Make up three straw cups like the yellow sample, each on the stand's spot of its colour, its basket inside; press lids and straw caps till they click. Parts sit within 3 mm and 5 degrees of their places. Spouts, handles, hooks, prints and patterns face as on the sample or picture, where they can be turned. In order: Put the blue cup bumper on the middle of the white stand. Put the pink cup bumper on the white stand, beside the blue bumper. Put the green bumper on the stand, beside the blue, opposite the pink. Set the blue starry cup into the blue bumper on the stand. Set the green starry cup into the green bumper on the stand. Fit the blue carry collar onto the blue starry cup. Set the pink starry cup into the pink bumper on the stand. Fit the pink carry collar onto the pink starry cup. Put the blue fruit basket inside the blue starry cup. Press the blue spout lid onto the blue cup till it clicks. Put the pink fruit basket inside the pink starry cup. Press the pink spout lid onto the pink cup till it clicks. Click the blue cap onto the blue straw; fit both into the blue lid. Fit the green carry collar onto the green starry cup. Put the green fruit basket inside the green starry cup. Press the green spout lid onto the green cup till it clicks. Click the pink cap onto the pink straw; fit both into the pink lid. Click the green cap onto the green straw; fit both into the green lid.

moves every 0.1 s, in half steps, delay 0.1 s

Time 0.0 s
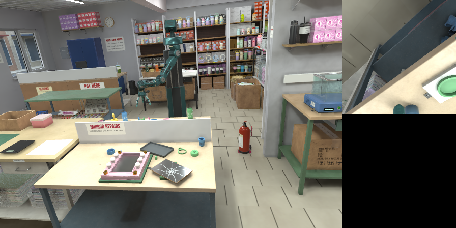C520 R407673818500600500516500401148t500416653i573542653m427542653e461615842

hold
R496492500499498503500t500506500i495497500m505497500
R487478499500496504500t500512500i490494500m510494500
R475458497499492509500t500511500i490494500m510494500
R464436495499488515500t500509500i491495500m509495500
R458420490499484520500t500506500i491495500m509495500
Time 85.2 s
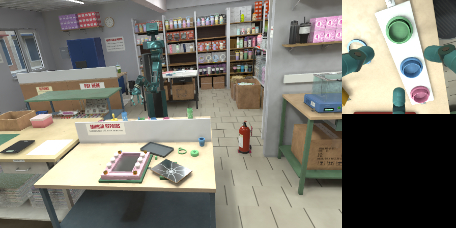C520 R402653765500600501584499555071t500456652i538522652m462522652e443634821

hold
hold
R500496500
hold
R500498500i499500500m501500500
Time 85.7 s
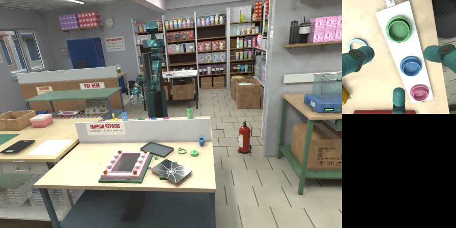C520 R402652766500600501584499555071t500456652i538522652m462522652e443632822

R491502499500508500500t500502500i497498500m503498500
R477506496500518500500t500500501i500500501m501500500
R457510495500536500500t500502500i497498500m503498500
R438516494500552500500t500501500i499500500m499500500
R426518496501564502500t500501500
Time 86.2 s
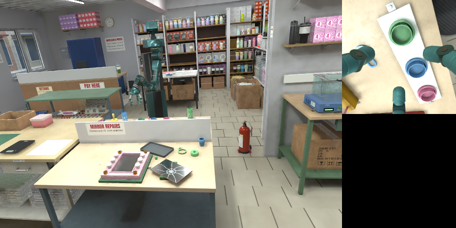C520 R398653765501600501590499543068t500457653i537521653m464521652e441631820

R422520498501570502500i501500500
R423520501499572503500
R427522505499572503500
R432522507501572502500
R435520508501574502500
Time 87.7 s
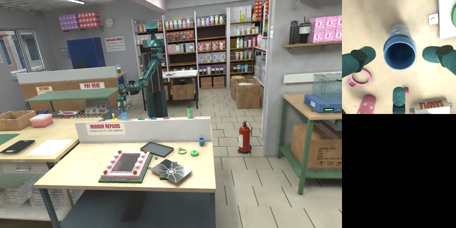C520 R361667767500600500564500423068t500458653i536521652m463521652e417612802

R504552500
R502556499
R500552500
R500542500t500503500i498499500m502499500
R500532500t500505500i496498500m504498500
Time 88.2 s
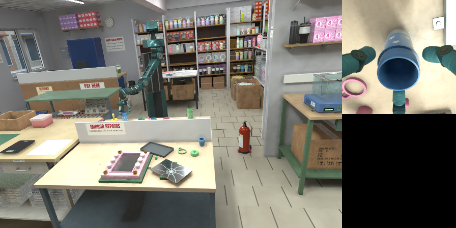C520 R362680767500600500564500423068t500458653i536521652m463521652e416611802

R500524500t500505500
R500512500t500505500i496498500m504498500
Rt500505500i496498500m504498500
Rt500505500i496498500m504498500
Rt500505500i496498500m504498500
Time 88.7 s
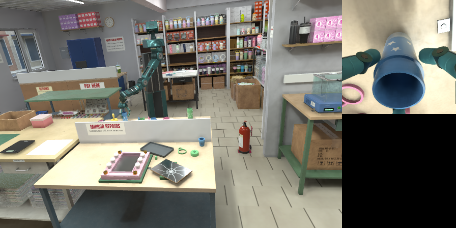C520 R361685767500600500564500423056t500465653i532518652m468519652e415610801

Rt500505500i496498500m504498500
Rt500500499i499500500m504498500
R500496500t500499500m504498500
R502482499t500506498i493496498m506497498
R500466496498504501500t500516495i482490493m515491494
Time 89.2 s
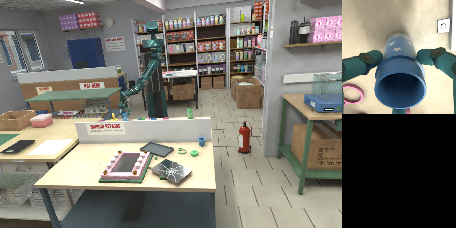C520 R362685767500600500564500423049t500468652i530517653m472516653e416610801

R505464485493512503500t500523491i473484487m524486488
R512470474487524505500t500523491i472483486m526485487
R519482461478538510500
R521488449473552513500m525486487
R524494446470560511500
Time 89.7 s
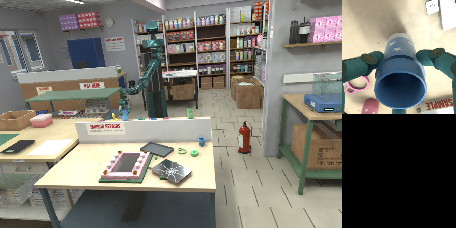C520 R363678761495599491550495414045t500470652i528516652m474515652e418612801

R525492448470564511500
R530496454472566511500
R534496461471568509500
R540498470472568504500
R544500475472568500500
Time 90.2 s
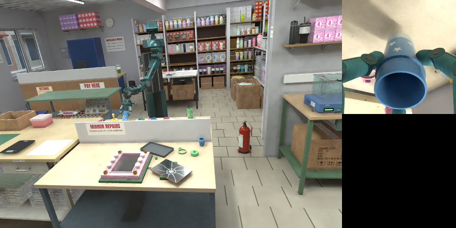C520 R370676748474593475498473404045t500470652i528516652m474515652e423614800

R550502479473566496500
R553502482472566494500i473483486
R558498484470566490500i473483486
R561492487468566484500i473483486
R565484492471564479500i473483486
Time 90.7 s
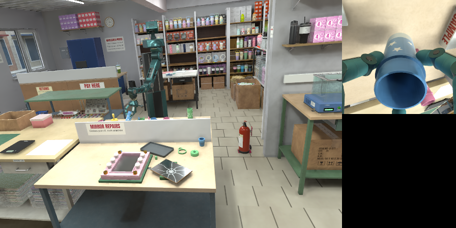C520 R383676742460587472444453432045t500470652i528516652m474515652e431620803

R566480498474564476500i473482486
R572478504479564474500i473482486
R579478515486564469500i473482486
R585480527493562464500i473482486
R590484540498560462500i473482486
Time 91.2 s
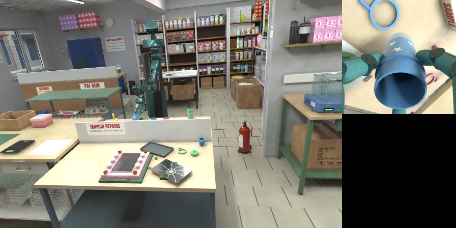C520 R402671742464590476409460486045t500470652i528516652m474515652e437626810

R597490553507558461500i473482486
R598496561513554461500i473482486
R591498557514546463500i473482486
R579502549511540468500i473482486
R555510532508528477500i474482486
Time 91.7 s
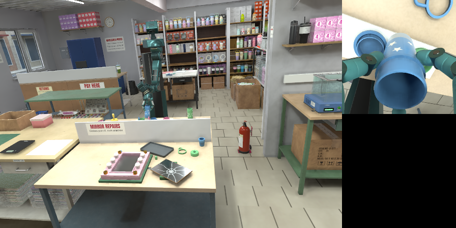C520 R427669756489599494406491532045t500470652i528516652m474515652e444632821

R533518519508516486500i474482486
R514514508504508494500i474481486
Ri474481486
Ri474481486
Ri474481486
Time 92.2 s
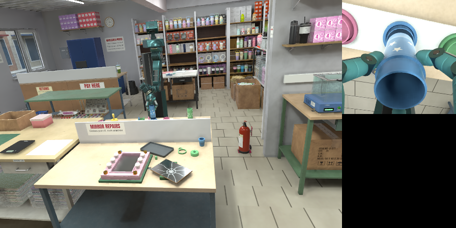C520 R436672761500600500411500546045t500470652i528516652m474515652e447634826

R498500501i474481486
R498506501497500499500i474481486
R498514501497500497500i474481486
R498518501i474481486
R500518500i474481486
R500518500i474481486
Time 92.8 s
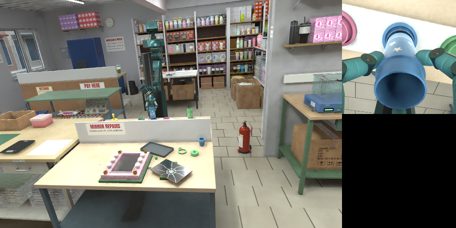C520 R436674761501600499411502546045t500470652i528516652m474515652e447634827

R501518502i474481486
R500518500i474481486
R500520500i474480486
R501526502i474480486m524486488
R501530502i474480486
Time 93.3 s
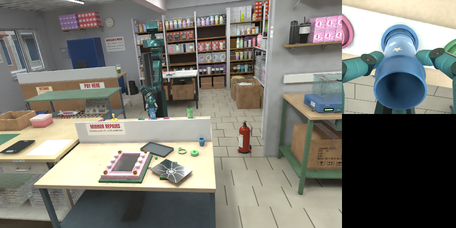C520 R436678761501600498411502546044t500470652i528516652m474515651e448634828

R500528500i474480486
R500524500i474480486
R500518500i474480486
R500514500i475480487
R500506500i475480487
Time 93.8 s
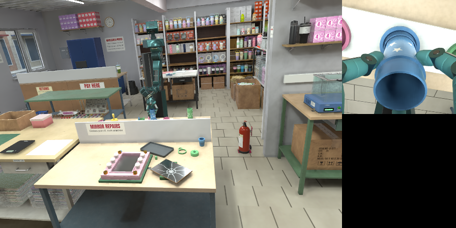C520 R436682761501600498411502546044t500470652i528516652m474515651e448634829

R500500500i475480487
R500500500i475480487
Ri475480486
R501500502i475480486m523486489
Ri475480486
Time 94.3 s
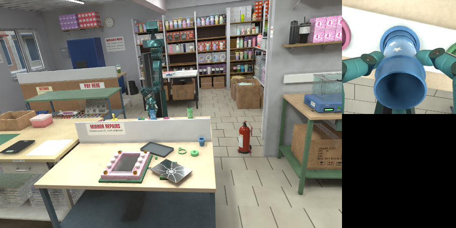C520 R436681761501600498411502546045t500470652i528516652m474515651e448635829

Rt501523490i475480486
Ri475480486
Rt500514495i484487493m515492494
R500498500t500502499i497498499m503498499
Rt500499500i501500500m499500500
Rt500499500i501501500m499501500
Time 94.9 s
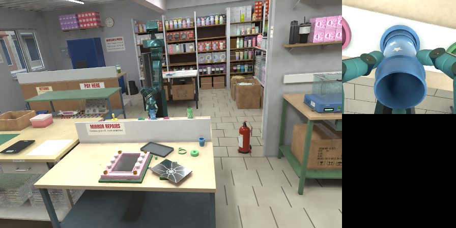C520 R436681761501600499411502546047t500469652i529517652m473515652e448635829

Rt500499500i501501500m499501500
Rt500498500i501501500m498501500
Rt500492500i506503500m494504500
Rt500490500i507504500m492504500
Ri505503500
Rt500497500i502501500
hold
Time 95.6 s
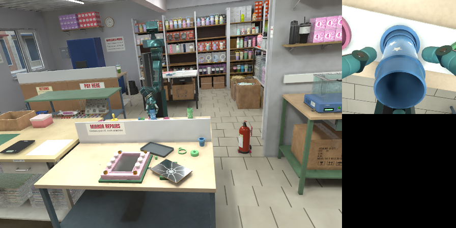C520 R436681761501600499411502546066t500458653i536521652m465520652e448635829

R500494500
R500476500
R502454499
R505430496498498501500
R515422494500496500500
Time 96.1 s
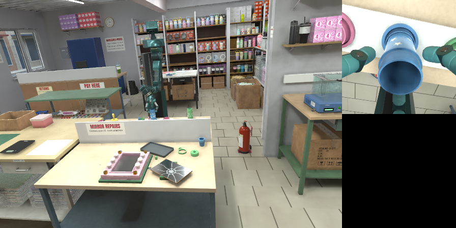C520 R436675761501600498411502546067t500458653i537521652m464521652e448634828

R530434489500492500500
R551456483500486500500
R579474476500476500500
R597486474500470500500
R607498478502466499500
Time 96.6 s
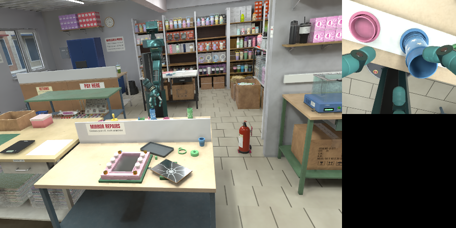C520 R449661757501600498406501533067t500458653i537521652m464521652e449633822

R613504482502464499500
R616506483502464499500
R618508485502466499500
R619506486500466500500
R620506490500466500500
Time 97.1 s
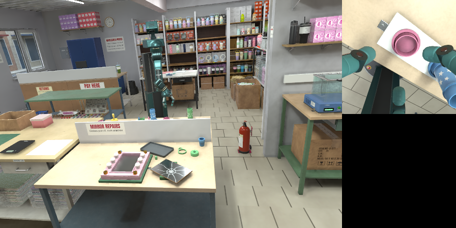C520 R479663752500600500400500502067t500458653i537521652m464521652e458631814

R619506493499468498500
R619506497499470498500
R620506501500472500500
R617506504500472500500
R612508506501474497500
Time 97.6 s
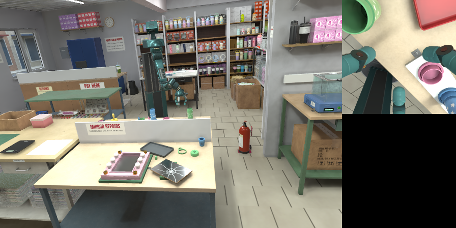C520 R511664751499600500403499474067t500458653i537521652m464521652e471626807

R595512508501480497500
R569518508500486500500
R540518504500492500500
R515510501499496498500
hold
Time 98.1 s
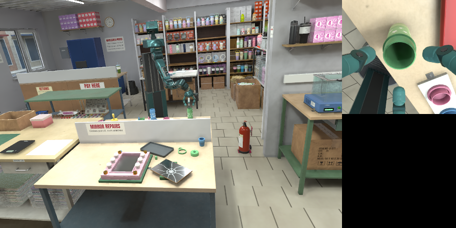C520 R530668753499600501408499460067t500458653i537521652m464521652e482620802

R498500501
hold
R500508500
R499524498
R497540497499500498500
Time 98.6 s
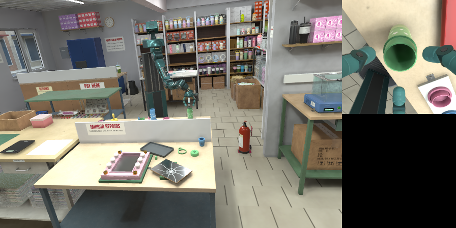C520 R530669753500600500408500460067t500458653i537521652m464521652e482620803

R497552499
R498554501
R500548500
R500538500t500505500i496498500m503498500
R500528500m504498500
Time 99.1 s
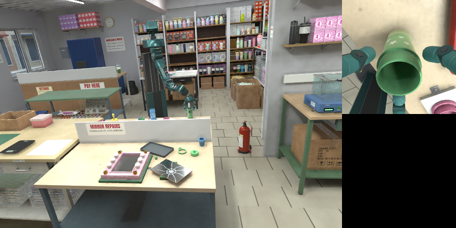C520 R530682753500600500408501460067t500458653i537521652m464521652e481621803

R500518500t500505500i496498500
R499508498t500505500i496498500m504498500
Rt500505500i496498500m504498500
Rt500505500i496498500m504498500
Rt500505500i496498500m504498500
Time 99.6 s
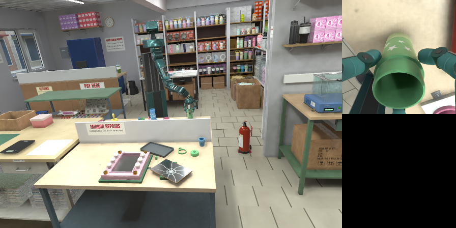C520 R529685752501600500408501460052t500467653i531518652m470518652e481621803

Rt500505500i496498500m504498500
Rt500500499i501500500m504498500
R500494500t500507497i491495497m508495497
R500476500t500516494i480489492m518490493
R493458498497496503500t500523491i471483486m526485487
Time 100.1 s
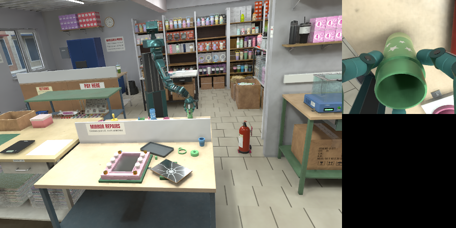C520 R529684752501600500408501460047t500469652i529517652m473516652e481621803

R473444497493488509500i473484486
R448444492488476513500
R419452480483466517500
R401468465475460518500
R396482448468458512500
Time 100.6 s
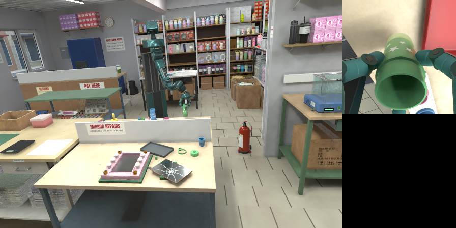C520 R517671749492599488418487444045t500471652i528516652m473516652e479622804

R398494436463456510500
R399500432461454509500
R398504434461448511500
R394506442465442514500
R392508454469438518500
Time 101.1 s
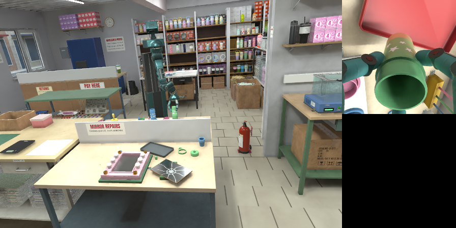C520 R490670732497588453450458424045t500471652i528516652m473516652e468626807

R396508469474436523500
R402510484480434527500
R404508496488432530500
R406506506495432532500
R407504514502432533500
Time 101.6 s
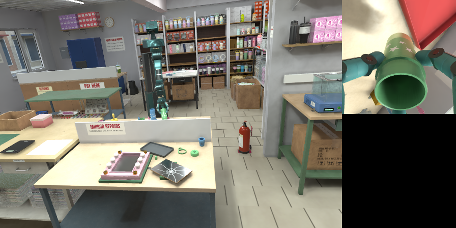C520 R463672726512580441509440421045t500471652i528516652m473516652e458629811

R407500521509436535500
R403494526514438537500
R399486532521440537500
R397476538525444538500
R397470544530452538500
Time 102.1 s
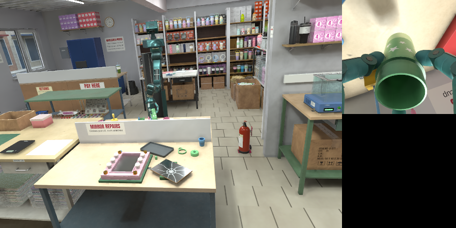C520 R437671733515590459567461437045t500471652i528516652m473516652e452628809

R399470556532462533500
R406476568532470526500
R417486581532476518500m526486487
R427498588530480510500
R435510587524482506500
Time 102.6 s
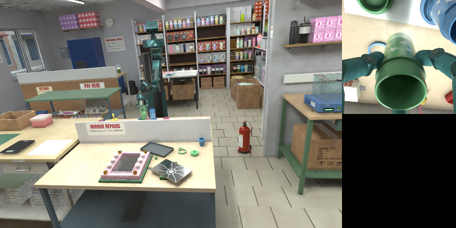C520 R412666751502599489589494455045t500471652i528516652m473516652e446627809

R448520576517484504500
R466528552512488504500
R483526528507494502500
R495514508503498501500
hold
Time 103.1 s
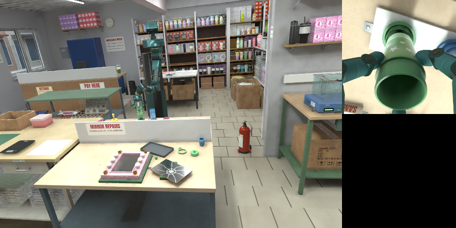C520 R402671766500600501593500464045t500471652i528516652m473516652e444631817

hold
R501500502
R501502502
R498510501499500498500
R497516499
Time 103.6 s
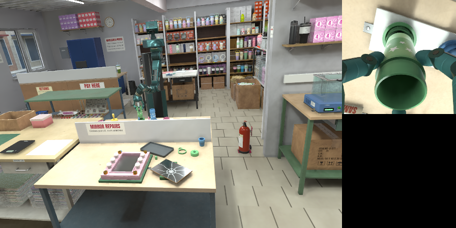C520 R402672766500600501593501464045t500471652i528516652m473516652e444631818

R497518499
R500518500t500520492m526486487
R501518502m526486487
R500516500m526486487
R500518500m526486487
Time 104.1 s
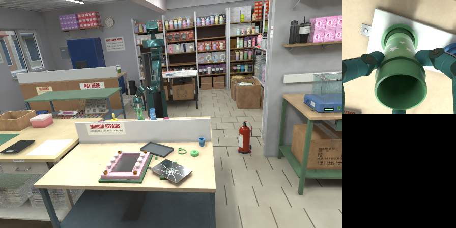C520 R402677766500600501593500464045t500471652i528516652m473516652e444631819

R500522500m526486487
R503530501m526486487
R501532502
R501530502
R501524502
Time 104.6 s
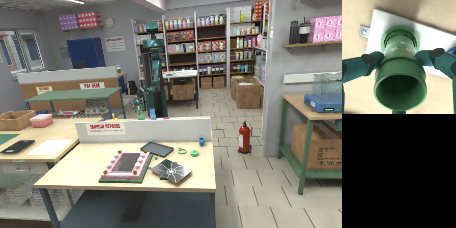C520 R402681766500600500593500464044t500471652i528516652m473515651e445631819

R503518501m526486487
R503512501m526486487
R501504502i474485488m526486487
R501500502m526486487
R501500502i473485487m526486487
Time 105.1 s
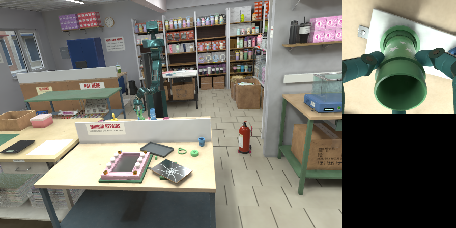C520 R402682766500600500593500464044t500471652i528516652m473515651e445631819

Ri473485487m526487487
Rm526487487
Rm526487487
Rm526487487
Rt500510497i486492495m514493495
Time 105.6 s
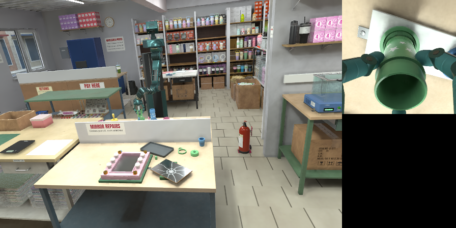C520 R402681766500600500593500464044t500471652i528516652m473515651e445632820

R500498500t500499500i499500500m501500500
Ri501500500m499500500
Rt500499500i501501500m499501500
Rt500499500i501501500m499501500
Rt500498500i502501500m498501500
Rt500489500i507504500m492504500
Rt500490500
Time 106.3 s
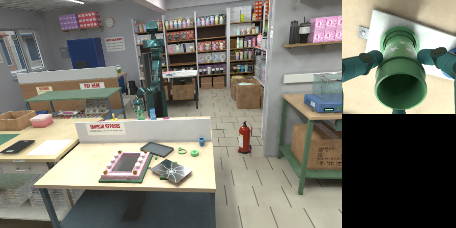C520 R402681766500600501593500464051t500468652i531518652m470517652e445632820

Ri504503500m495503500
hold
hold
R500480500
R500456500t500497500i503502500m497502500
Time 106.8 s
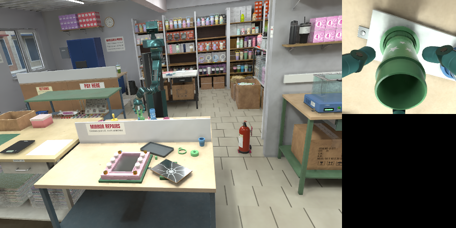C520 R402681766500600501593500464067t500458652i536521652m464521652e445632820

R500430494500498500500t500495500i504502500m496503500
R501418485500496500500i504502500
R499428460500488500500
R498452432500480500500
R497482403502472499500
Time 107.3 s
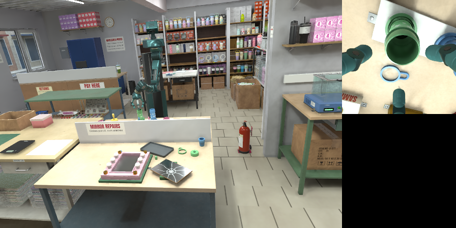C520 R402664761500600500595500470076t500453652i540523652m460523652e443629814

R499506385500468500500
R501534386500470500500
R503550400498474501500
R501548425498480501500
R501536448496486501500
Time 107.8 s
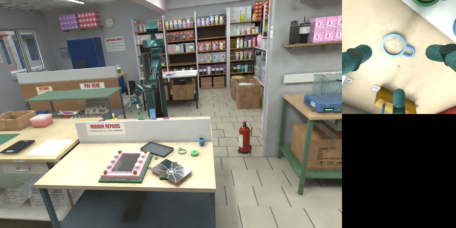C520 R402669734500600502600500495076t500453652i540523652m460523652e440618796

R501520476
R502508493497498499500
hold
hold
hold
